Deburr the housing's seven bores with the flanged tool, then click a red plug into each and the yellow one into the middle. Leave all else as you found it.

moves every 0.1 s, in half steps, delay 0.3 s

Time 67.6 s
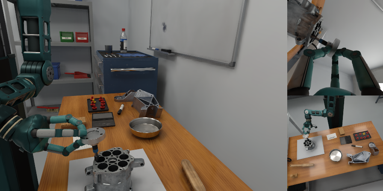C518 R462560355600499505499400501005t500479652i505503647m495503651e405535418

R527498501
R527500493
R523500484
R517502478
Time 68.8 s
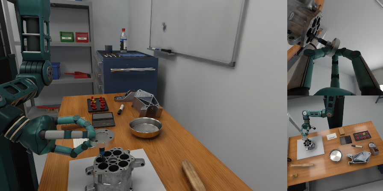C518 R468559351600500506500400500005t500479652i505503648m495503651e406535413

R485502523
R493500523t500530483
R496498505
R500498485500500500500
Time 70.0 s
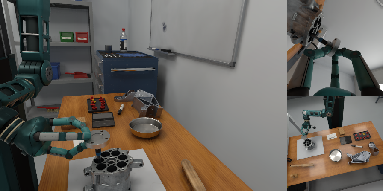C518 R467559350600500505500400500005t500479653i505503648m496503651e405535413

R506504531
R497506530
R488508528
R479508523
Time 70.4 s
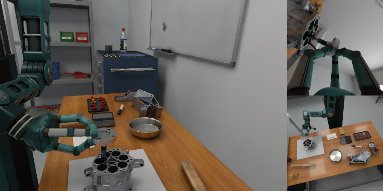C518 R470558353600500505500400501005t500480652i506503648m495503651e406535416

R475508514
R474508505
R475508493
R477506485
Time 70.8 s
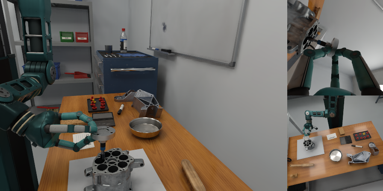C518 R467559358600500504500400502005t500479653i505503648m495503651e405536421

R488506478
R497502476
R510494488
R520486502
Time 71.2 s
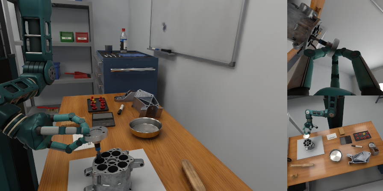C518 R463559356600499505499400502005t500479653i505503648m495503651e405536419

R525480499
R522478488t500529483
R520484475
R518492468
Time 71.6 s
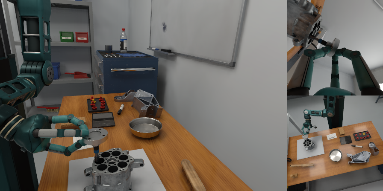C518 R465559353600500505500400500005t500479653i505503648m495503651e405535416

R511498476
hold
hold
hold
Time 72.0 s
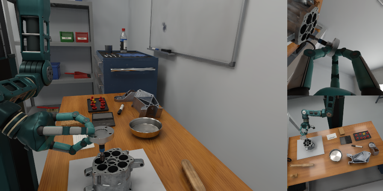C518 R469556349600500505500400501005t500479653i505503648m495503651e406535412

hold
R497500495
R496500491
R491510495
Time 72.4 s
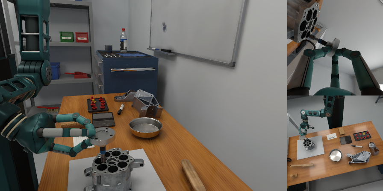C518 R469555348600500505500400501005t500479653i505503648m495503651e406534411

R484522504
R479522508
R479514507
R488506492
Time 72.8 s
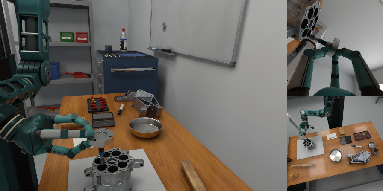C518 R469556347600500505500400501005t500479653i505503648m495503651e406534410

R497504480
R508502473
R515500475501500502500
R522496483
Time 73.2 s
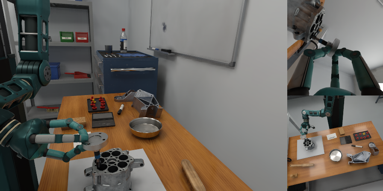C518 R465559347600499505499400501005t500479653i505503648m495503651e405534410

R525496493
R527496501
R526498512
R519500520
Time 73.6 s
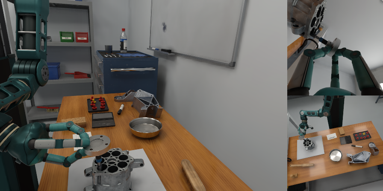C518 R468559343600499506499400499005t500479653i505503648m496503651e406533405

R514502525
R504502528
R495504530
R486504525
